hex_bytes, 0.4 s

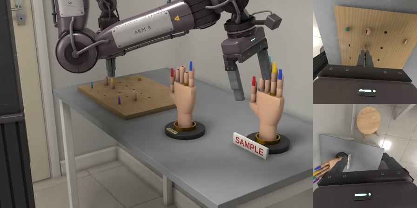R 213 321 1010, 24 97 -1, -65 16 -74, 110. L -194 514 1802, 0 100 0, 85 0 53, 3. Base. Camera 1346, -1 34 94, 100 2 0

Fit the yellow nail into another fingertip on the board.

7FF8047FE8008008000008067FC839800800800FFF800800800
